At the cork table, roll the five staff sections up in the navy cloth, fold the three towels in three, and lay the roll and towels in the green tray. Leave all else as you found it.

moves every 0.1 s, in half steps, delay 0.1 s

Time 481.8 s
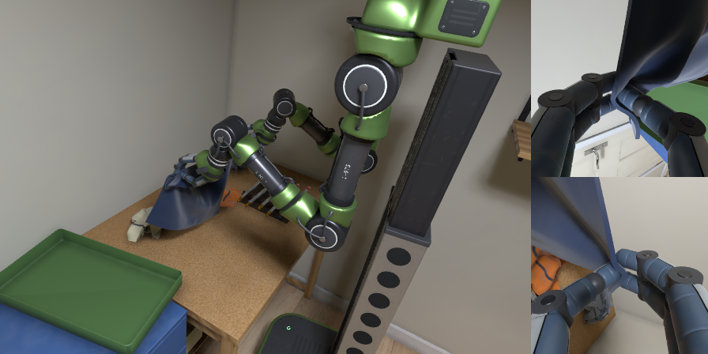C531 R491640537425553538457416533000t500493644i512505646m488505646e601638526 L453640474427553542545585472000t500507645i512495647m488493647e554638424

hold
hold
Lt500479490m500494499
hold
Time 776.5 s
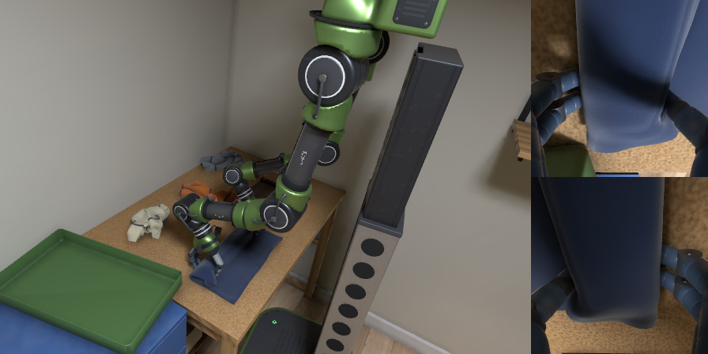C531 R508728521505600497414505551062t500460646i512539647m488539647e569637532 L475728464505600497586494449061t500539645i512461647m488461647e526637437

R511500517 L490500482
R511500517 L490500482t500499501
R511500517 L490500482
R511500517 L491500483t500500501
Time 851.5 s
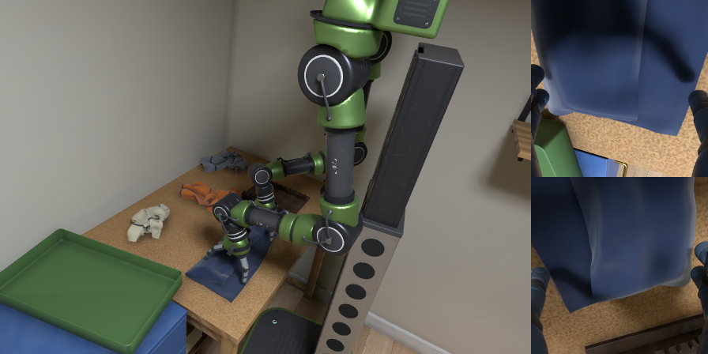C531 R515717512479597512417476550126t500426646i512573646m488573646e592637536 L492718461479597513584524451126t500573646i512427647m488428647e558634418

R487490507497500497500 L490486507
R489492509 L489490506497500497500
R489494509499500496500 L489492506
R489496509499500496500 L487496507499500496500
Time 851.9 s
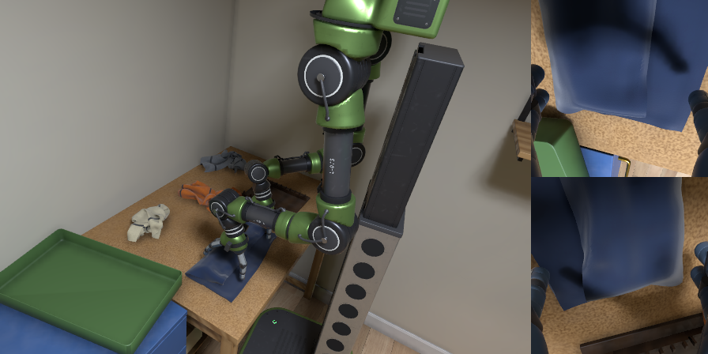C531 R513716513481597511416478550126t500426646i512573646m488573646e591637535 L490716462481598511584522450126t500573646i512427647m488428647e556635419

R487498507499500496500 L489498509499500496500
R487498507 L489498509499500496500
R487500507499500496500 L489498509497500497500
R486500509 L489498509497500497500
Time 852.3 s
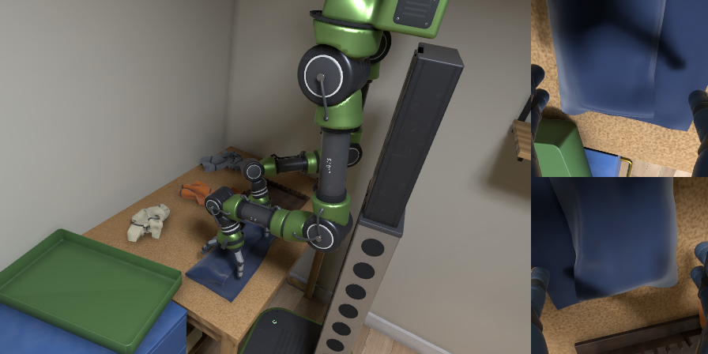C531 R511716515483598510416480550126t500426646i512573646m488573646e587637534 L488716464483598510584519450126t500573646i512427647m488428647e552636421

R486500509497500497500 L489500509497500497500
R486498509497500497500 L489500506
R489500509499500496500 L487500507
R487500507499500496500 L489500506
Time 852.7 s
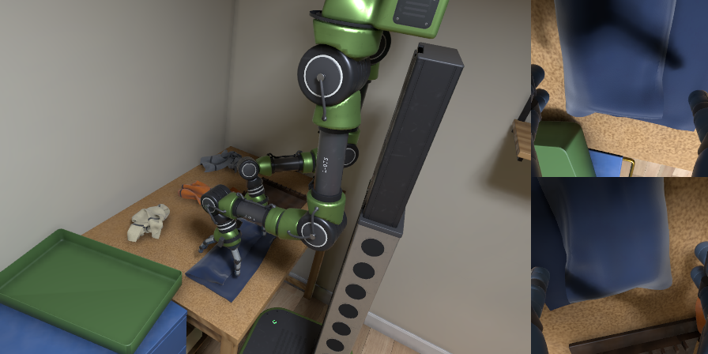C531 R508716516485598509415483550126t500426646i512573646m488573646e585637533 L486716465485598509585518450126t500573646i512427647m488428647e550636423

R487500507499500496500 L490500507
R487498507497500497500 L490500507
R489500509497500497500 L489500509
R489500509497500497500 L490500507
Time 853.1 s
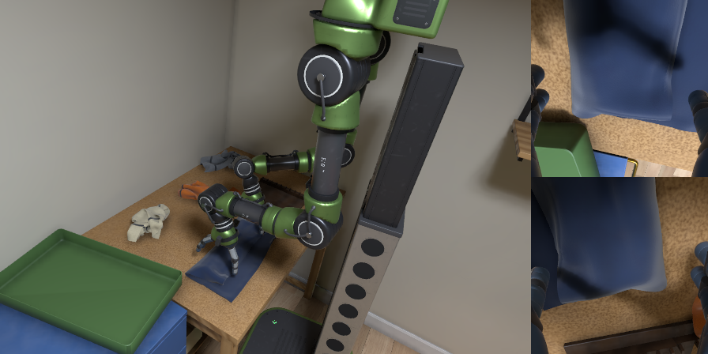C531 R506716517488599508415485550126t500426646i512573646m488573646e581638533 L484716466485598509585518450126t500573646i512427647m488428647e548637424

R490500507 L490500507
R490500507500500497500 L492500506
R490500507500500497500 L492498506
R489498506 L492498506
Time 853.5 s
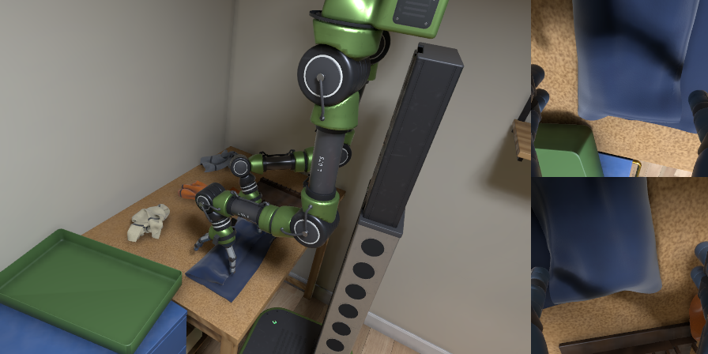C531 R504716519489599507415487551126t500426646i512573646m488573646e579638532 L482716467485598509585518450126t500573646i512427647m488428647e546637426

R490498504499500499500 L492498506
R492498506499500499500 L492500506
R492500506 L493500504
R493500504499500499500 L493500504
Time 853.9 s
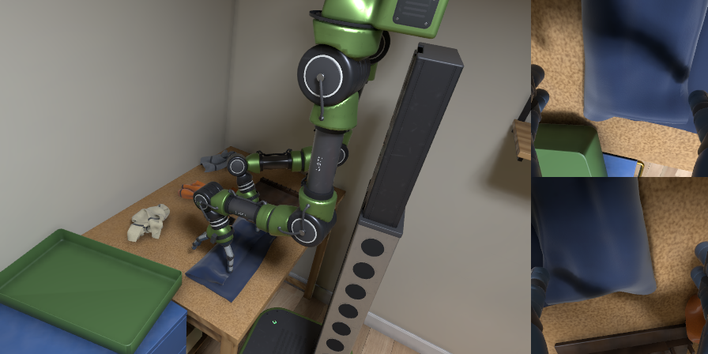C531 R502716520490599506414489551126t500426646i512573646m488573646e576637532 L480716469485598509585518450126t500573646i512427647m488428647e544637427

R493498504 L493498504501500501500
R497498503
hold
hold
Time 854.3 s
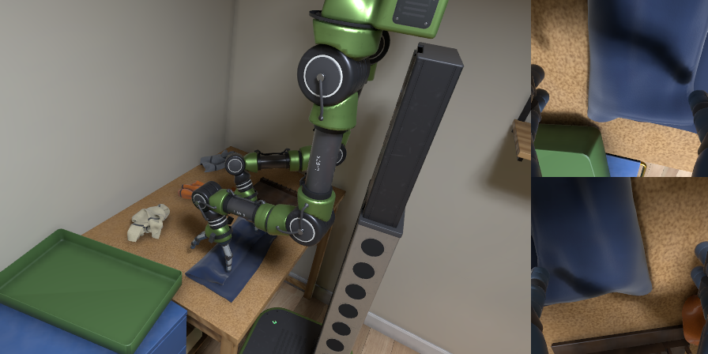C531 R501716520491599505414490551126t500426646i512573646m488573646e574637532 L479716469484598509585518450126t500573646i512427647m488428647e543637427

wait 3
R503500500 L503498500
hold
hold
R503500500
R504502499 L503500500
R507504496499500499500 L503504500500500497500
R510508496499500496500 L503510500499500496500
R511514494497500494500 L501516499497500494500
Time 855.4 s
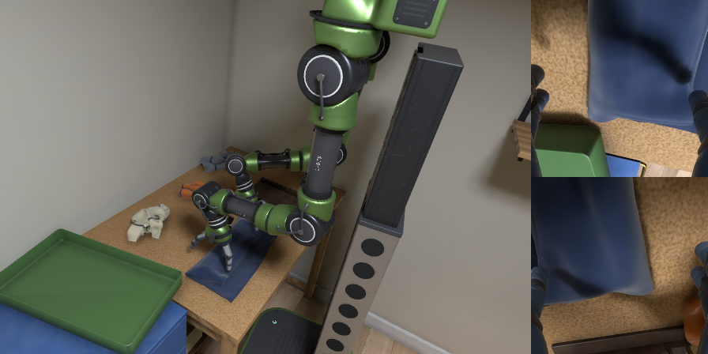C531 R501716520491599505414490551126t500426646i512573646m488573646e574637532 L479716469485598509585518450126t500573646i512427647m488428647e543637427

R510520496497500494500 L501520499496500493500
R507526496497500494500 L501526499494500492500
R504530499497500494500 L503530500493500490500
R501532499496500493500 L501532501493500487500
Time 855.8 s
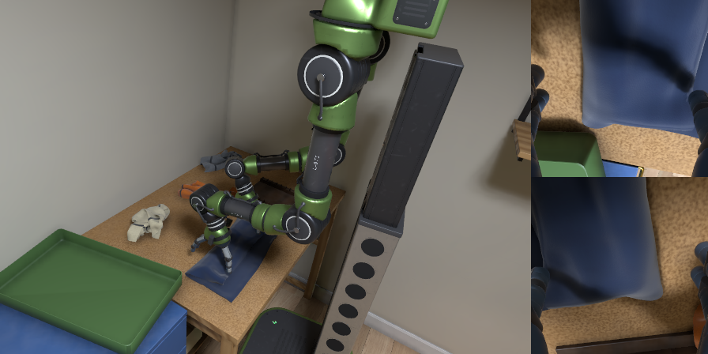C531 R503720519495600504414494551126t500426646i512573646m488573646e573637532 L479720469489599507585513450126t500573646i512427647m488428647e540638429

R500532500496500493500 L500532500493500487500
R501528501496500493500 L499526501494500489500
R501520501 L500520500494500492500
R503510500497500497500
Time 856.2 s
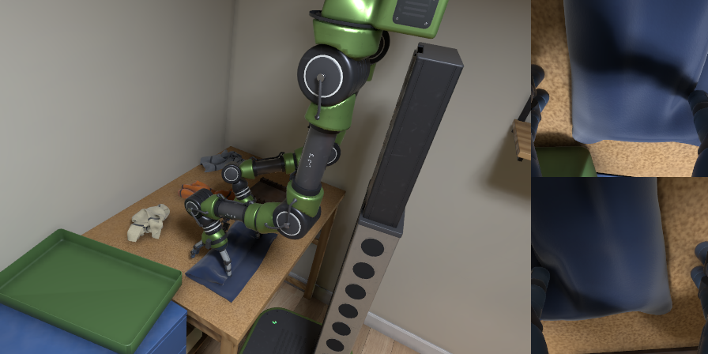C531 R503725519499600501414498551126t500426646i512573646m488573646e568637532 L479725469496600503586505449126t500573646i512427647m488428647e534638433

hold
R501500499
hold
hold
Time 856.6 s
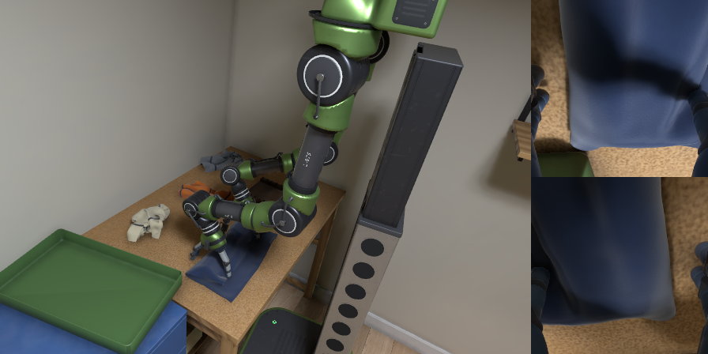C531 R503727519500600500414500551126t500426646i512573646m488573646e567637532 L479727469498600501586503449126t500573646i512427647m488428647e532637434

hold
hold
R499500501501500501500t500504500i500495500m500495500 L499500501t500496500i500504500m500504500
R497500503t500512500i500488500m500488500 L497500503t500488500i500512500m500512500
R496500504i500488500m500488500 L493500504t500488500m500512500
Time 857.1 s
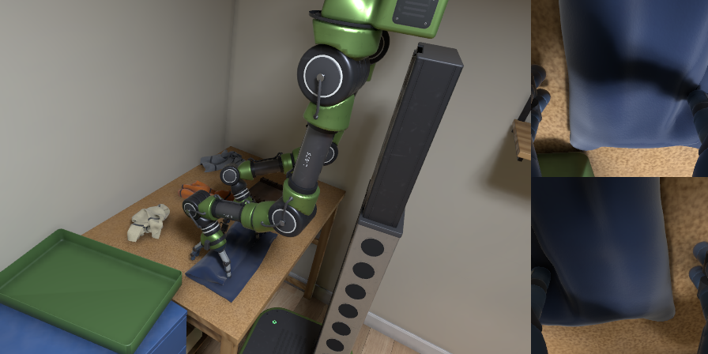C531 R503727519500600500414500551123t500429646i512569647m488569647e567637532 L479727469498600501586503449123t500571646i512430647m488431647e532637434

R493500504t500505500i500499500m500499500 L493500504t500499500i500500499m500501500
R493500504t500504501i500497501m500497501 L493500504499500499500t500495501i500503501m500504501
R493498504t500503500i500497500m500497500 L493498504t500499500i500501500m500501500
R496498504i500497500m500497500 L492498506t500493501i500505501m500506501
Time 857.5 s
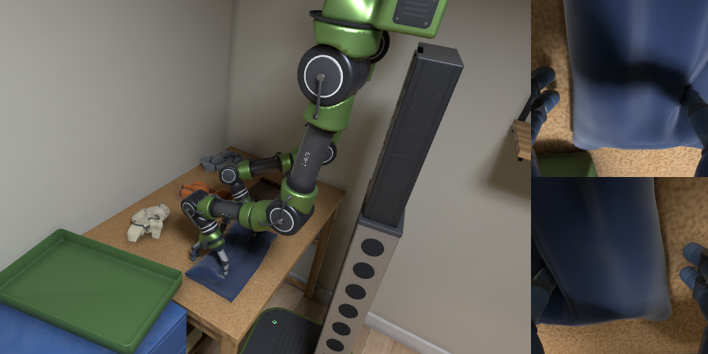C531 R501727520500600501414500551106t500437646i512561647m488561647e565636532 L477727470498600501586502449106t500562646i512438647m488440647e530637436

R496498504t500507501i500496501m500496501 L492498506t500490501i500507501m500507501
R494500506t500502500i500500499m500500499 L494500506t500488501i500508501m500508501
R492500506t500503500i500498500m500498500 L493500504t500502499i500500499m500498499
R490500507t500499499i500501499m500501499 L490498507
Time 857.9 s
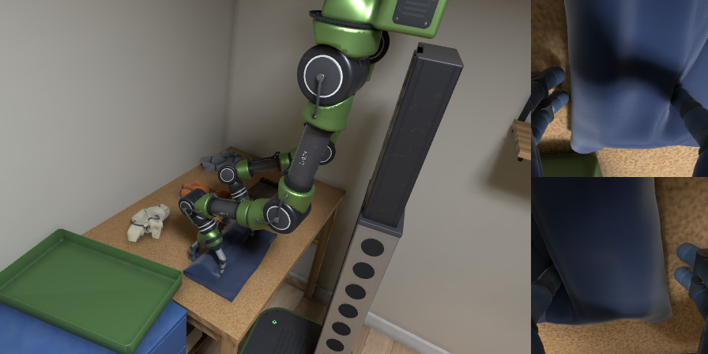C531 R500727521500600500414500551100t500440646i512558647m488558647e564636532 L476727471499600501586501449091t500554647i512445648m488446648e529637437

R487498507 L486498509500500500500t500507499
R487498507 L486498509t500504499
R487498507 L486500509499500499500
R489500509 L486500509
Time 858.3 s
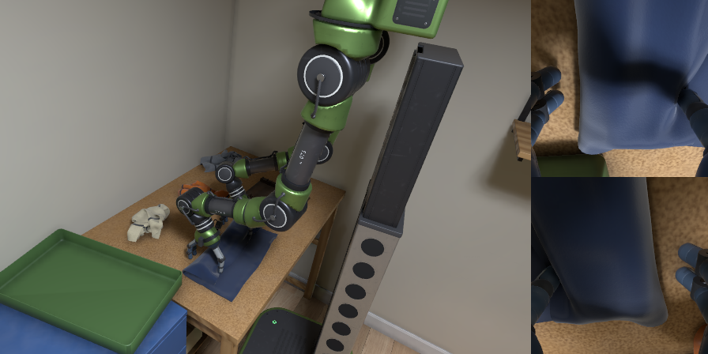C531 R498727522500600501414500551103t500439645i512559647m488559647e562636532 L474727472499600501586501449104t500562645i512441647m488441647e526637438

R487498510 L484498510t500499500
R486498509 L486498509t500498500
R486498509t500502501 L486498509
R487500507 L486500509t500497501
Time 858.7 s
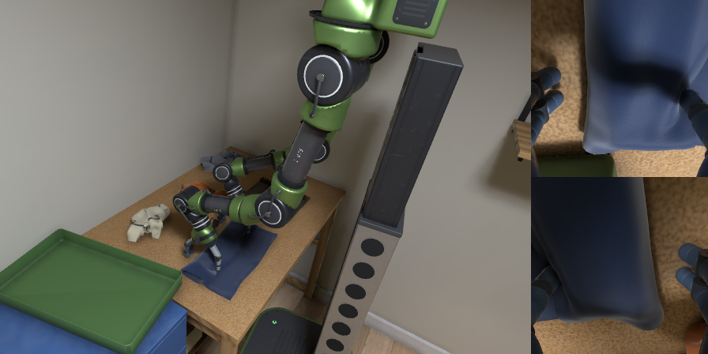C531 R495727524500600501414500551103t500439645i512559647m488559647e560635533 L471727474499600500586500449105t500563645i512441647m488441647e523636440

R487500507 L486500509t500497501
Rt500503500 L490498507t500496501
L496498504
Lt500496501
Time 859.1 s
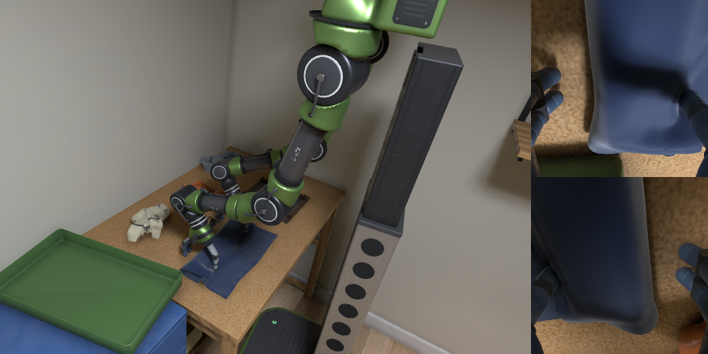C531 R493727525500600500414500551103t500439645i512559647m488559647e557635533 L469727475500600500586500449104t500562645i512441647m488441647e520635442

Rt500503501 Lt500496501
Lt500496501
Rt500503501
Lt500491500i500508500m500508500
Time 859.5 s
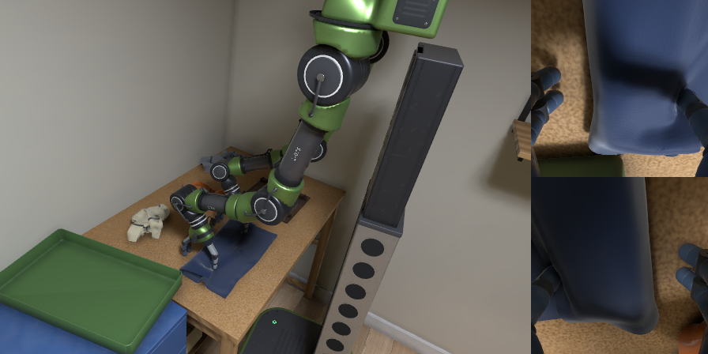C531 R493727525500600501414500551102t500440646i512559647m488559647e557635533 L469727475499600500586500449102t500560646i512441647m488441647e520635442

L500498500501500501500t500488500i500512500m500511500
L501494499504500504500t500488500i500512500m500511500
L504490499504500507500t500488500i500512500m500511500
L507488496506500511500t500488500i500512500m500512500
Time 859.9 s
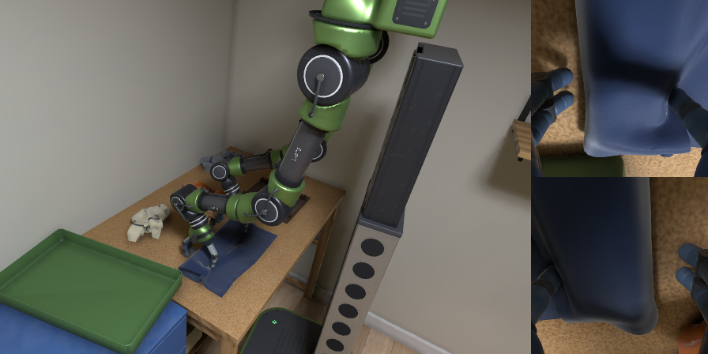C531 R493727525500600501414500551102t500440646i512559647m488559647e557635533 L469726475498600501586502449082t500551645i512453647m488452647e521636442

R501498501 L510486496507500513500t500488500i500512500m500512500
L513484493509500514500t500488500i500505500m500510500
L514482491509500514500t500494500i500505500m500505500
L517484489509500514500t500495500i500505500m500504500
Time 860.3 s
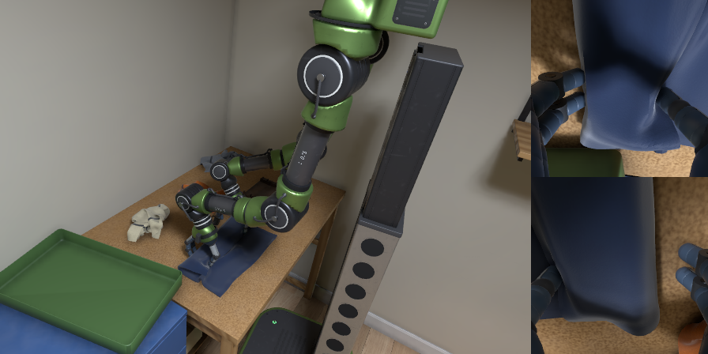C531 R493727525500600500414500551102t500440646i512559647m488559647e557635533 L470724474491599505586510449059t500539646i512462647m488464647e527637438

Rt500502500 L517484489509500514500t500498500i500501500m500501500
L521482487509500514500t500495499i500503499m500504499
L524480484509500514500t500491499i500506499m500508499
L527480479509500514500t500488498i500509498m500510498
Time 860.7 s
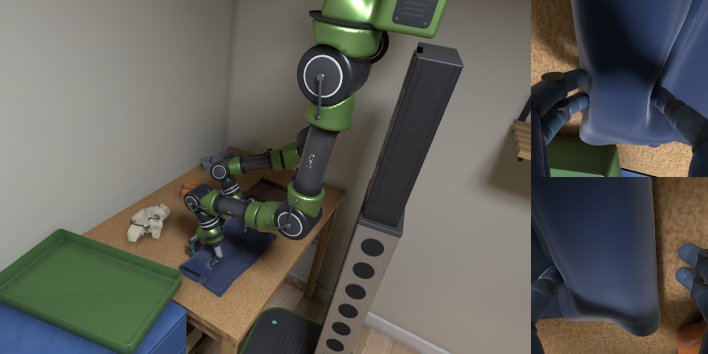C531 R493727525500600501414500551100t500442646i512559647m488559647e557635533 L473721472482598511584521450049t500534645i512467646m488468646e538638431

Rt500500499 L531482474509500514500t500489498i500509499m500510498
Rt500499500 L534484472509500514500t500494499m500507499
L535488470507500513500t500498500m500504500
L535496470506500511500t500509502i500493501m500491502
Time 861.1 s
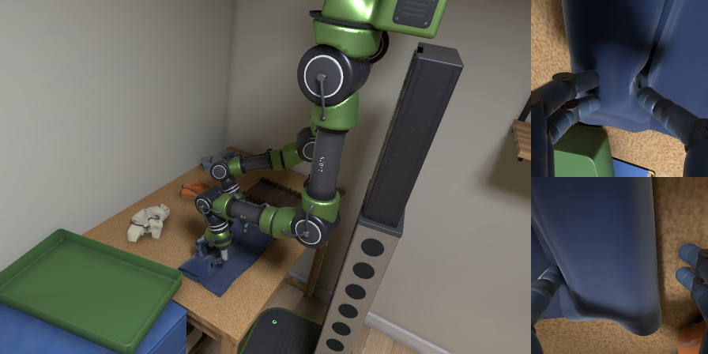C531 R493727525500600501414499551101t500441645i512559647m488559647e557635533 L477718469475596515582529451031t500524643i512475645m488477645e546637426

Rt500499500 L535504467503500506500
L527506476m500492501
hold
hold
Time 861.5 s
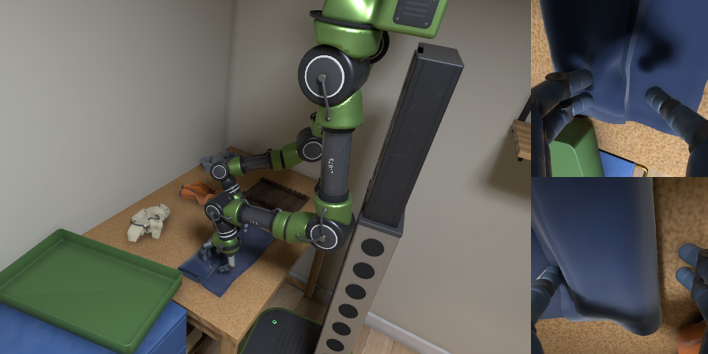C531 R493727525500600501414499551102t500440645i512559647m488559647e557635533 L482719464472594517581533452048t500533645i512468646m488468647e555635421

Lt500501500
hold
hold
hold
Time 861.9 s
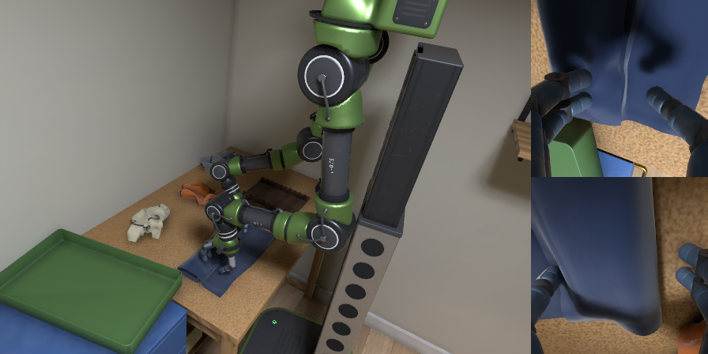C531 R493727525500600501414500551102t500440645i512559647m488559647e557635533 L482719464472594517581533452048t500533645i512468646m488468647e555635421

L513528490497500494500t500507500i500493500m500493500
L521552482494500492500t500515500i500485500m500485500
L520550483493500490500t500522500i500478500m500478500
Lt500525500i500474500m500475500
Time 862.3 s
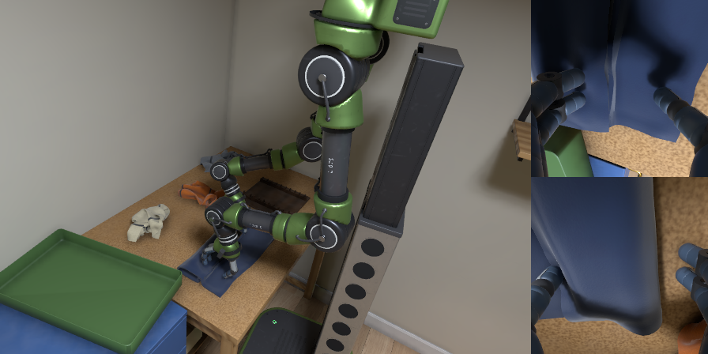C531 R493727525500600501414499551102t500440645i512559647m488559647e557635533 L484724462475596515582529451068t500543646i512458647m488458647e554636421

L501506499496500496500t500526500i500475500m500479500
Lt500528498m500484499
L507510496499500496500t500530495m500490499
L508512494t500529492
